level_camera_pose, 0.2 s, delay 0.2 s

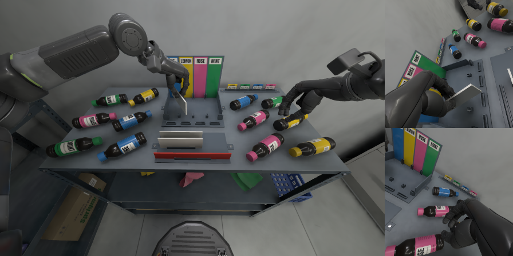R 279 255 283, -17 99 1, 1 0 100, 13, tips 15 33 124, 24 60 126, 6 61 125, -10 40 66, -21 39 60. L -50 264 409, -2 99 10, -87 4 -49, 0, tips 15 -39 125, 24 -53 126, 7 -54 125, -10 -43 56, -22 -41 51. Base. Head 2 40. Camera 1290, 0 74 67, 100 0 0
R570564321483599501501500600013t500500500i500500500m500500500r500500500l500500500 L487566352498599510413504451000t500500500i500500500m500500500r500500500l500500500 B500500500 E500500

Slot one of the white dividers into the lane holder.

R570564321483599501501500600012t500500499i500499500r500500501 L486569363503599511400504493000t501489496i498506498m500504498r500501500
